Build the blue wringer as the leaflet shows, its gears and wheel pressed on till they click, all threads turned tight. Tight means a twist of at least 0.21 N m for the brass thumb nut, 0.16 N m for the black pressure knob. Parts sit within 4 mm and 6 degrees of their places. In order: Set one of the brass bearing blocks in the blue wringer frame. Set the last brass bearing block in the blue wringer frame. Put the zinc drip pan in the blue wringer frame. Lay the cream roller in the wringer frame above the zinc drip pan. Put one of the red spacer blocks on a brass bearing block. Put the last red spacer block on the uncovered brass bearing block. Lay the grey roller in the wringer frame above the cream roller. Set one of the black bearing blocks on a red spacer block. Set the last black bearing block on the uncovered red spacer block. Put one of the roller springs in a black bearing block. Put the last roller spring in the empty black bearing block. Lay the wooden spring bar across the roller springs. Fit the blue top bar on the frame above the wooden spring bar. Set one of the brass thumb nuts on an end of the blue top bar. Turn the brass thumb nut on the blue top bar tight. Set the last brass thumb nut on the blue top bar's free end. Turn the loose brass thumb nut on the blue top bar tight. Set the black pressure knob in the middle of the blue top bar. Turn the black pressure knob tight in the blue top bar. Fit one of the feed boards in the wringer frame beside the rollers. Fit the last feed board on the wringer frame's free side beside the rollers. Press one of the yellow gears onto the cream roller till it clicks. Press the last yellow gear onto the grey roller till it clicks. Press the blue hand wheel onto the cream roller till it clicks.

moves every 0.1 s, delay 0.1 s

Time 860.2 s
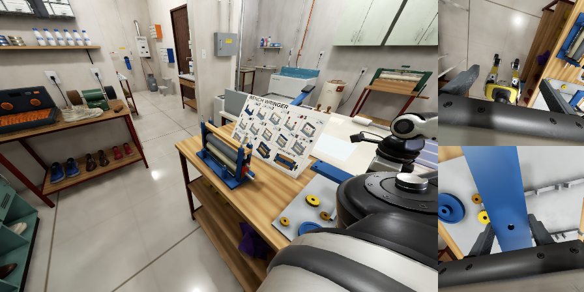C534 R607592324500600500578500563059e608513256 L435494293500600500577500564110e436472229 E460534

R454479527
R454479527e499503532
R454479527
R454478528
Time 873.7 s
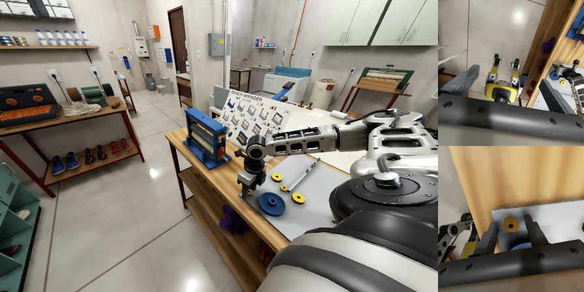C534 R526620341500600500570500571047e589540317 L435494293500600500577500564110e436472229 E460534

R500500500500500500493
hold
R500500500500500500493
hold
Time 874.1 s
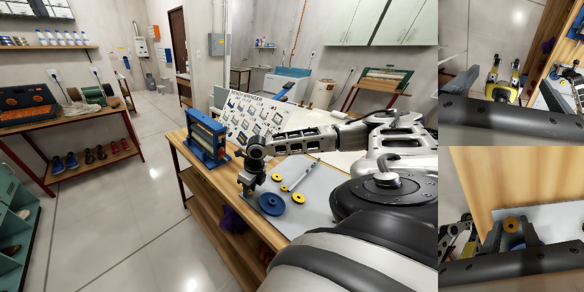C534 R526620341500600500570500571028e590540317 L435494293500600500577500564110e436472229 E460534

R500500500500500500493
hold
R500498500
R500492500
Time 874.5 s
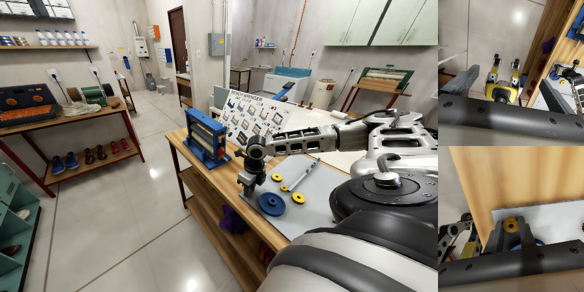C534 R526620341500600500570500571025e589540317 L435494293500600500577500564110e436472229 E460534

R500482500500500500493
R500469500500500500504
R499458501
R496453506500503500500
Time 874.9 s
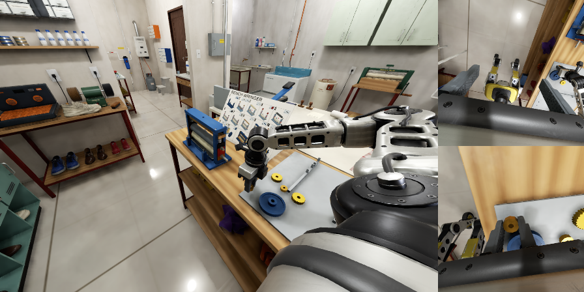C534 R526610341500600500570500571025e591537316 L435494293500600500577500564110e436472229 E460534

R493452514500506500500
R487458527500512500500
R482465537499516499500
R479469542499518499500e469507527
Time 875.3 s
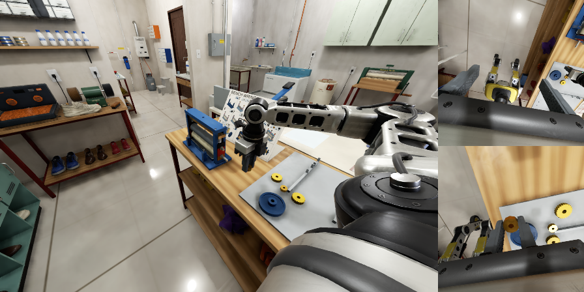C534 R522591349500600500579500562025e589537317 L436494293500600500577500564110e436472229 E460534

R479470543500519500500
R479469543501519500500
R480470542501519500500
R479471542501519500500
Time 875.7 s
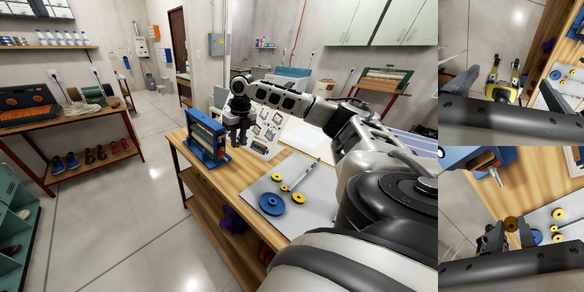C534 R513578367500600499592500538025e575539328 L436494293500600500577500564110e436472229 E460534

R480471542501519500500
R481471541501518500500
R482474538501517500500
R486480529501513499500
